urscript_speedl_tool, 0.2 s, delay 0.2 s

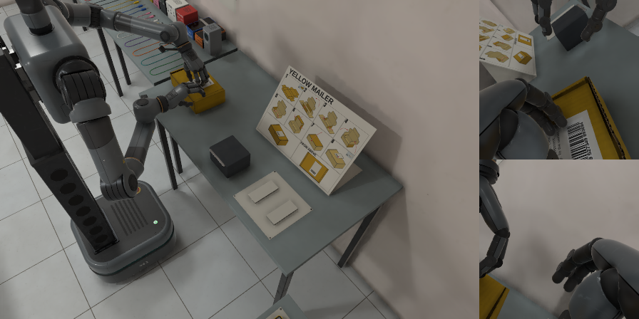R -168 983 1079, 62 67 40, 57 -74 36, 49, tips 17 14 123, 27 80 124, 6 80 124, -16 80 121. L -183 1037 1235, 2 100 -4, -70 4 71, 40, tips 15 -18 123, 26 -74 125, 6 -74 125, -15 -74 121. Base. Camera 1125, 1 79 61, 100 -1 0

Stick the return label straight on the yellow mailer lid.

speedl(in_tool([0.000, 0.000, 0.000, 0.00, 0.00, 0.00]), a=5) # right
rq_move(124) # right
set_thumb([0.000, 0.000, 0.000]) # right
set_index([0.000, 0.000, 0.000]) # right
set_middle([0.000, 0.000, 0.000]) # right
set_ring([0.000, 0.000, 0.000]) # right
speedl(in_tool([0.005, 0.053, -0.138, 0.05, -0.02, -0.12]), a=5) # left
rq_move(149) # left
set_thumb([0.000, 0.000, 0.000]) # left
set_index([0.000, -0.007, 0.000]) # left
set_middle([0.000, -0.005, 0.000]) # left
set_ring([0.000, -0.005, 0.000]) # left
set_base([0.000, 0.000, 0.00])
